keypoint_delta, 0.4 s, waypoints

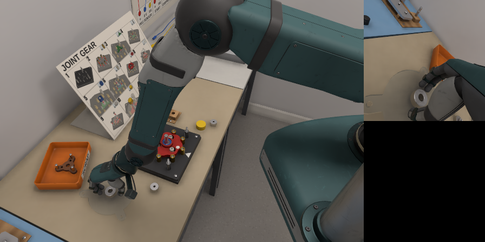R -204 711 409, 1 100 3, -98 0 18, 44, tips 15 17 124, 23 76 125, 6 77 125. Base. Camera 733, 0 72 70, 100 -1 0

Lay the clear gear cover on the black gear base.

R500500500486500502516500497t500509500i500493500m500493500 B500500500
